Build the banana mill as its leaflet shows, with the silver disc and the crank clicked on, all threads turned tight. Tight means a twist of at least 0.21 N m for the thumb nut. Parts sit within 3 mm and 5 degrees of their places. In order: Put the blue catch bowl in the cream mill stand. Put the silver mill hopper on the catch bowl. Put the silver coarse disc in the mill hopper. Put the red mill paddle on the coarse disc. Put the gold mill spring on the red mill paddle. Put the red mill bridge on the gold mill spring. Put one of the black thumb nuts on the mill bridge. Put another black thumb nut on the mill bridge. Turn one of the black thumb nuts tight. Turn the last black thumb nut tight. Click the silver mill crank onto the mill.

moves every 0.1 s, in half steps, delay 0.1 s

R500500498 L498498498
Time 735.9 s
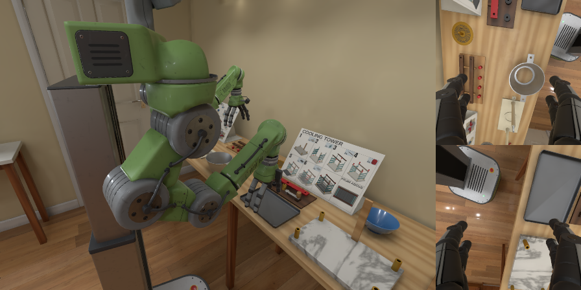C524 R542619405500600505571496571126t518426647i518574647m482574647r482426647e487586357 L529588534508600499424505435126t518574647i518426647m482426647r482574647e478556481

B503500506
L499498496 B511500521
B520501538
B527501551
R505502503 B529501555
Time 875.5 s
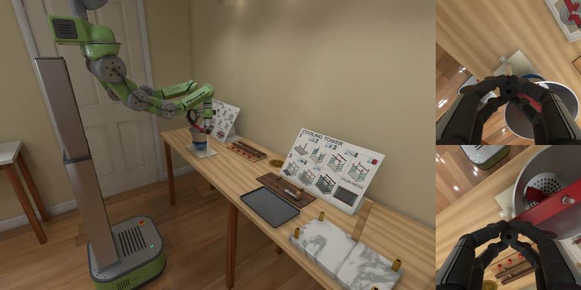C524 R485617577500600499507501600001t518491646i518509646m482510646r482493646e430569525 L456617621500600500595500470001t519508646i518491646m482493646r482509646e386559589

R498498498500618500500t500501500i500498500m500497499r500501500 L498500498500618500500
R498498498500618500500i500497500m500496499 L498500498500618500500
R499498496500620500500t500502499i500496499r500502499 L498500498500618500500
R499498496502618500500i500498499m500497499 L498500498500618500500
R497498497502610500500t500501500m500498499r500501500 L498500498500610500500
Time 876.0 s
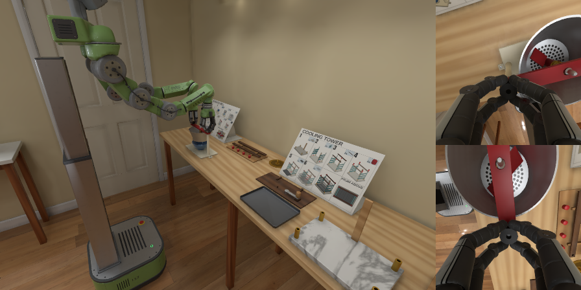C524 R485617577499600500593501537000t519492646i518508646m482509646r482493646e430570525 L456617621500600500516500401001t519508646i518491646m482493646r482509646e386555589

R497498497500570500500i500500499m500499499r500500501 L498500498500568500500
Rt500500501m500499500 L498498498500524500500
R497498497500504500500r500499500
Ri500500501
Ri500500501m500499500
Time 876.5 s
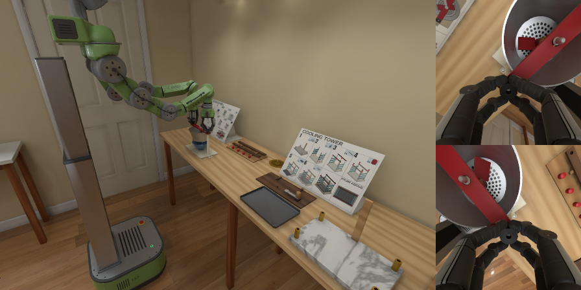C524 R485617577499600500600501496001t519491647i518509646m482509646r482492646e430571525 L456617621500600500474500403001t519508646i518491646m482493646r482509646e385553589

R499498496500498500500t500498500i500502500m500501500r500497500 Lt500503501i500498500m500496501r500502500
R499498496500496500500t500494500i500505500m500505500r500494501 L498500498500496500500t500507501i500495501m500493501r500505500
R497498497500492500500t500492500i500508500m500507500r500492501 L498500498500492500500t500509501i500492501m500490501r500508500
R497498497500482500500t500493500i500508501m500507501r500492501 L498498498500482500500
R497498497500452500500i500507500m500505500r500495500 L497498497500452500500
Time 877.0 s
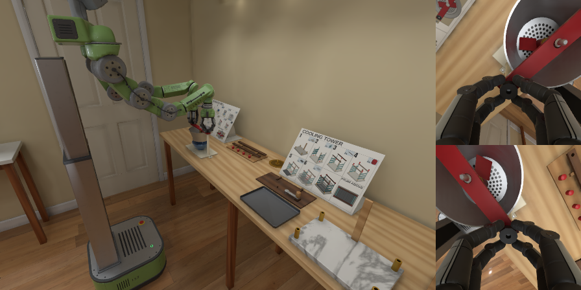C524 R485617577499600500600501501012t519485647i518514646m482514646r482486647e430571525 L456617621500600500479500402013t519515647i518486647m482486646r482514646e386553589

R498498498500420500500i500503500m500502500r500498500 L497498497500420500500
R498498498500398500500i500501500 L498498498500400500500
R498496498500388500500i500499500 L498498498500388500500
R498498498500382500500 L498498498500382500500
R498498498500382500500 L498498498500382500500
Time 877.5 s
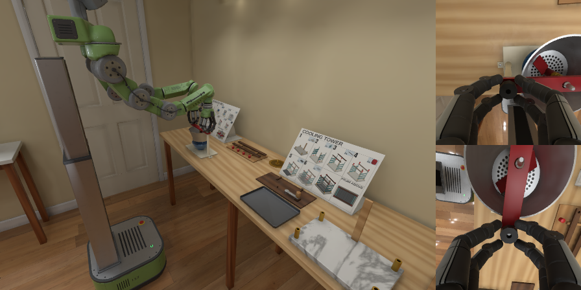C524 R485617577499600500566501575019t519483647i518518647m482517647r482483647e430570525 L456617621500600500559500419018t519517647i518483647m482483647r482517646e386556589

R498498498500382500500 L498498498502382500500
R498498498500382500500 L498498498502382500500
R498498498500380500500 L498498498500382500500
R498498498500380500500 L498498498500384500500
R498498498500382500500 L498498498500382500500
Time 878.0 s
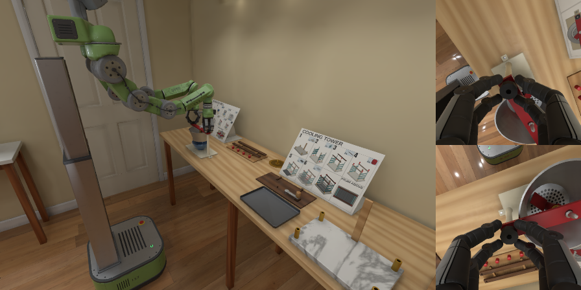C524 R485617577500600499462501592018t519483647i518517646m482517647r482483647e430568525 L456617621500600500599500517018t519517647i518483647m482483647r482517647e386561589

R498500498500382500500 L498500498500382500500
R498498498500380500500 L498498498500382500500
R498498498500382500500 L498498498500382500500
R497498497500382500500 L498498498500382500500
R498496498500382500500 L498498498500382500500
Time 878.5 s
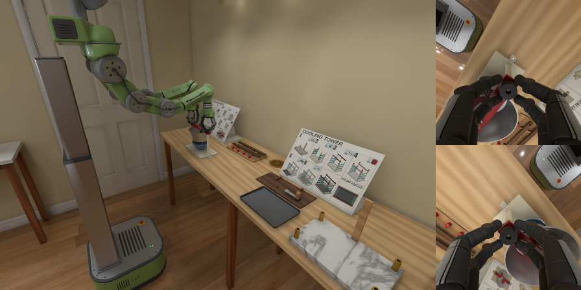C524 R485617577500600499400501507018t519483647i518517646m482517647r482483647e429566524 L456617621500600500529500596018t519517647i518483647m482483647r482517647e386565590

R498498498500380500500 L498498498500382500500
R498498498500380500500 L498498498500382500500
R497498497500382500500 L498498498500382500500
R498498498502382500500 L498498498500382500500
R498498498502382500500 L498498498500382500500
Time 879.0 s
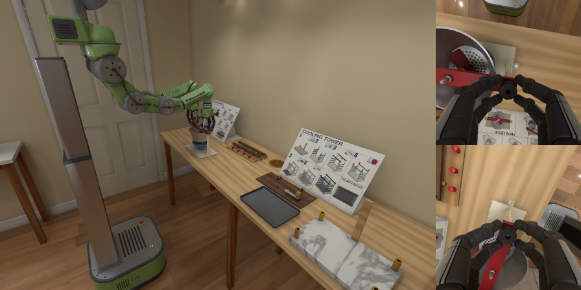C524 R485617577500600500450500413018t519483647i518517646m482517647r482483647e429563524 L456617621500600500428500569018t519517647i518483647m482483647r482517647e387568590

R498498498500382500500 L498498498500382500500
R497500497500382500500 L498498498500382500500
R498498498500382500500e502464502 L498498498500382500500e505504503
R498498498500380500500 L498498498500382500500
R498496498500380500500 L498498498500382500500
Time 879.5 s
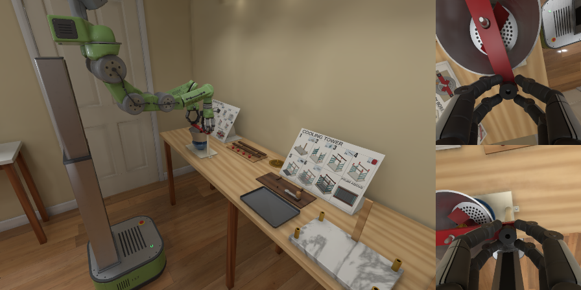C524 R485617577500600501555501417018t519483647i518517646m482517647r482483647e428558523 L456617621500600500406500466018t519517647i518483647m482483647r482517646e387570590

R497498497500382500500 L496498499500382500500
R498498498502390500500 L498496500502390500500
R498500498500432500500 L498498498500430500500
R500498498500474500500
hold
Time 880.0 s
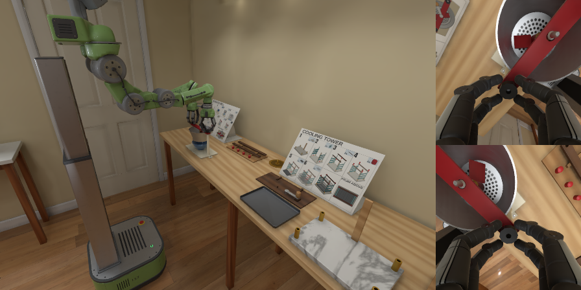C524 R485617577499600500599501488018t519483647i518517646m482517647r482483647e429553523 L456617621500600500465500406018t519517647i518483647m482483647r482517646e388571590

hold
R498498498500502500500t500503500i500497500m500497500r500503500 Lt500497500i500504500m500503500r500497500
R498498498500504500500t500505500i500495500m500495500r500505500 L496498499500502500500t500494500i500506500m500505500r500495500
R498498498500506500500t500505500r500505500 L496498499500506500500m500505500
R497498497500508500500t500505500i500495500m500495500r500505500 L498498498500508500500t500496500i500504500m500505500r500495500
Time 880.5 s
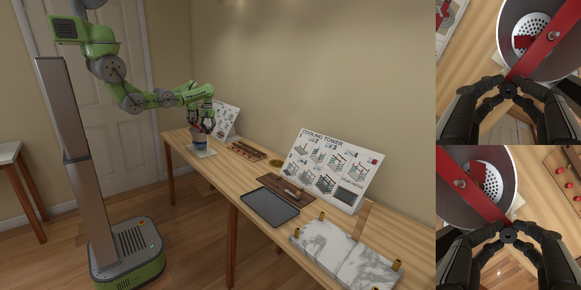C524 R485617577499600500599501487012t519486647i518514647m482514647r482486647e429553523 L456617621500600500464500407010t519513647i518487647m482486647r482514647e387571590

R497498497500516500500t500507497i500490496m500490496r500510496 L498498498500516500500t500495497i500508496m500507497r500494497
R498500498500526498500t500512495i500482492m500483492r500518492 L498498498500526500500t500491495i500513493m500512494r500488494
R498500498500546498500t500508497i500487495m500489496r500511496 L498498498500546500500t500494497i500509496m500508496r500493497
R495496497500568500500t499507498m500492497r500508497 L498496498502568498500t499493497i500511495m500510496r500491496
R495496497500592500500t499506498m500491497r500509496 L497496497502592498500t499491497i500515494m500513495r500487495
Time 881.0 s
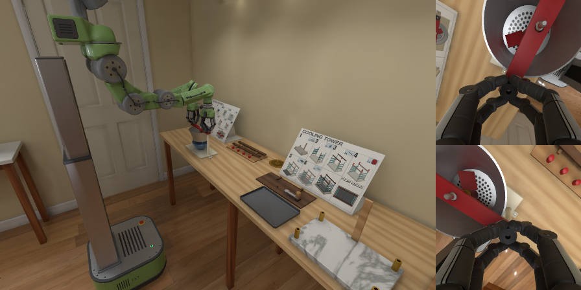C524 R485617577500600500592500460000t519492645i518508645m482507645r482493645e428555523 L456617621500600500439499421000t519508645i518492645m482492644r482508645e387571590

R497498497500608500500m500492497 L495496497500608500500t499490496i500516493m500514494r500486494
R497498497500616500500t500505498i500493497m500493497r500507497 L496496499500616500500i500517492m500514493r500485493
R497498497500620500500t500504498i500495498m500495498r500505498 L498496498500618500500i500516492m500513493r500487493
R498498498500620498500t499503499i500497499m500496499r500504499 L496496499500620500500t499494497i500513494m500510495r500489495
R498498498500620498500t499502499i500498499m500498499r500503499 L496496499500620500500t499496498i500510496m500507497r500492497
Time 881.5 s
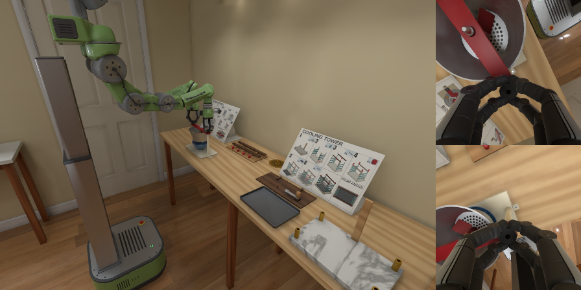C524 R485617577500600500512501401000t519492646i518508645m482507645r482493645e429559523 L457617621500600500401500512000t519506645i518493645m482494644r482507644e387570590

R498498498500620500500t499501500i500499500m500499500r500502500 L498496498500618500500t500497499i500508497m500505498r500494498
R497498497500618500500i500499500m500499500r500501500 L498496498500618500500t500498499i500507497m500504498r500495498
R497498497500618500500t500501500i500500501m500500501 L496496499500620500500t500499499i500506497m500503498r500496498
R497498497500618500500t500501499i500501500r500500499 L496496499502618500500i500505498m500501499r500498499
R499498496500620500500m500501500 L496496499502618500500t499500500i500504498r500499499
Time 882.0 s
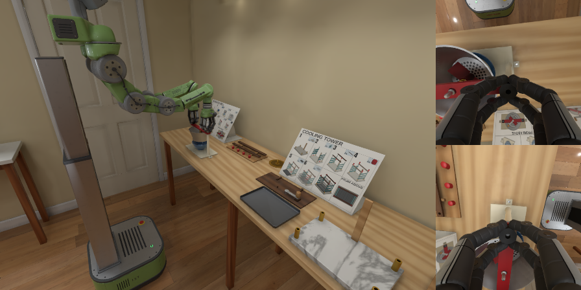C524 R485617577500600500416500445002t519491647i518509647m482508646r482492646e429563524 L456617621500600500467500594000t519507645i518492646m482493645r482507645e387568590

R499498496498620500500r500499500 L496496499500618500500t499499500i500506498m500503499r500497499
R497498497498620500500t499500500 L496496499500620500500t499497499i500508497m500505498r500494498
R497498497500618498500i500499500m500499500r500500501 L496496499500620500500i500508496r500494497
R497498497500618498500t500501499i500497499m500498499r500502499 L496496499500618500500i500507497r500495498
R497498497500618500500 L496496499500618500500t500498499i500506497m500503499r500497498
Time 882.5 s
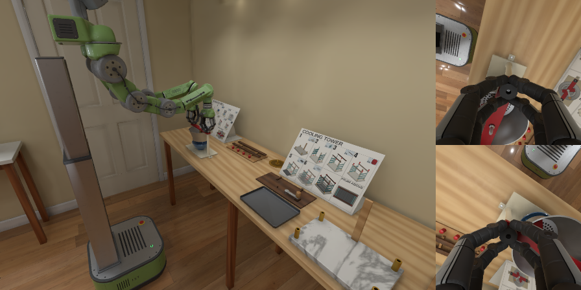C524 R485617577501600500414501551003t518491646i518510646m482508646r482492646e429566524 L456617621500600500570501571000t519507645i518493646m482493645r482507645e386565590

R497498497500620500500i500498499r500501499 L498496498500618498500i500505498m500502499r500497499
R497498497500620500500r500501500 L498496498500618498500t500499499i500504498r500497499
R497498497500620500500t499503500i500494498m500494498r500504499 L498496498502620500500
R497498497500618500500t499505499i500493498m500492497r500506498 L498496498502620500500
R497496497500618500500i500492497r500506497 L498496498500618500500t499497499i500506497m500504498r500495498
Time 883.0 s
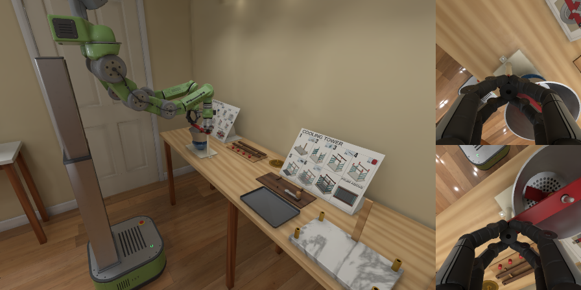C524 R485617577500600499508501600001t519492646i518509646m482508645r482493645e430568525 L456617621500600500595501469000t519508645i518492646m482493645r482508645e386562589

R497498497500618500500t500503499i500495498m500495498r500504498 L498496498500618500500t499496498i500508496m500505497r500494497
R497498497500620500500t500501499i500496498m500496498r500502499 L498496498500618498500i500509496m500506497r500493497
R497496497502620500500i500498499m500498499r500501500 L498494498500618498500
R497496497502620500500t499500500i500499499r500501500 L498494498500620500500i500509496r500493497
R497496497500610500500i500499500m500499500r500499500 L497494497500612500500t499495498i500510495m500507497r500492496
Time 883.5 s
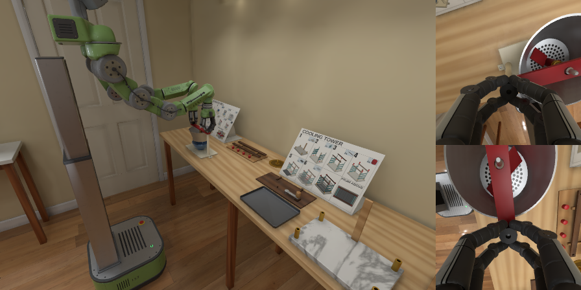C524 R485617577499600500593501537001t519492646i518509646m482508645r482493646e430570525 L456617621500600500515500401000t519507645i518493645m482494644r482508645e385558589

R497496497500570500500 L497494497500570500500
R497496497500526498500t499500500i500500501m500500501 L497494497500524500500
Re503500503 L497494497500504500500e507468503
Rt500500499i500501500m500501500 Lt500497499i500507497m500505498r500494498
Lt500498500i500505498m500503499r500497499
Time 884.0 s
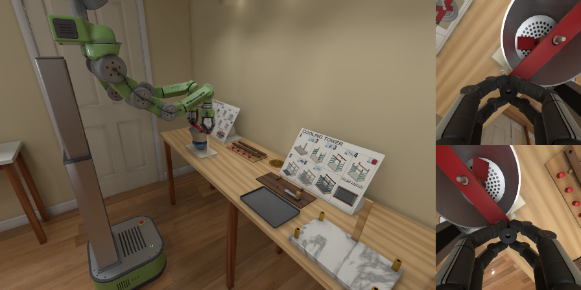C524 R485617577500600500600500495003t518491646i518510647m482508646r482492646e430571525 L456617621500600500472500404000t519507645i518493645m482494644r482507645e385553589

Lt500498499i500506497r500496498
Lt499499499i500505498m500502499r500497499
Rt500503500i500496499m500496499r500503499 Li500503498m500501499r500498499
R497496495i500496498m500495498 L497494497t499500500i500503499r500499500
Rt500503499i500496498r500504498 Lr500498499
Ri500495498m500497499r500503499 Lt500498500i500505498m500503499r500497499
R495494495 Lt500498499
Rt499501500i500497499m500499500r500502500 Lm500502499
Ri500497499r500501500 Lt499499499i500504498m500501499r500498499
